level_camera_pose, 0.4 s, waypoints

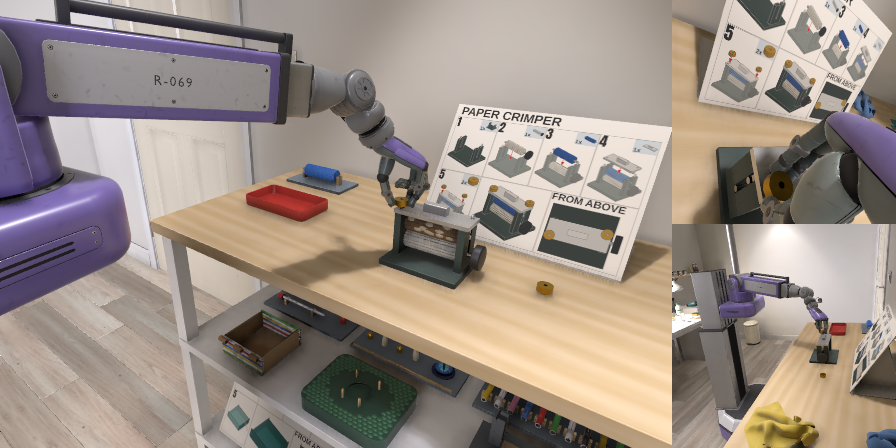R 129 296 786, -1 100 -1, 98 1 21, 21, tips 16 30 122, 24 66 123, 6 66 123, -8 31 77, -18 32 69. Base. Camera 421, 0 41 91, 100 -1 0
R532574446499600499598501521021t500500500i500500500m500500500r500500500l500500500 B500500500

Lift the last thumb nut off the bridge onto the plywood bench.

R533574446500600500550500586006t501514495i499492498m499491496r500498495l502498493
